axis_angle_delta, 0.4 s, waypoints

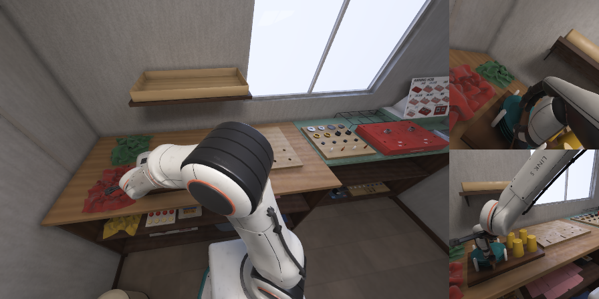R 533 442 973, 33 6 -94, 93 15 33, 43, tips 23 35 176, 34 100 178, 9 100 178, -14 57 94, -31 56 84. Base. Head -8 45. Camera 21 148 1590, 70 -10 -70, -14 -99 0

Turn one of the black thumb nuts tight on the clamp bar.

position: 0.9 -1.1 -0.2; rotation: -0.61 -0.54 0.59 0.5; gripper: 4.8; thumb: -0.9 -0.5 0.0; index: 0.0 0.0 0.0; middle: 0.0 0.0 0.0; ring: 0.0 0.0 0.0; little: 0.1 0.0 0.0
base: 0.0 0.0 0.0
